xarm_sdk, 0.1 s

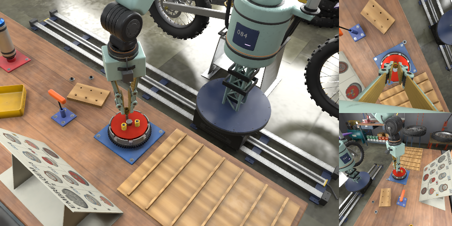R 916 -70 131, 0 -1 -100, -81 58 0, 17. Base. Camera 1454 472 960, -55 -37 -75, -61 79 6
arm.set_servo_cartesian([916.2, -69.8, 131.3, -179.8, -0.2, -125.6])
arm.set_gripper_position(80)
base.move(0.0, 0.0, 0.0)

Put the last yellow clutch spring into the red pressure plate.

arm.set_servo_cartesian([916.2, -70.2, 131.4, -179.9, 0.1, -125.5])
arm.set_gripper_position(69)
base.move(0.0, -0.1, 0.0)
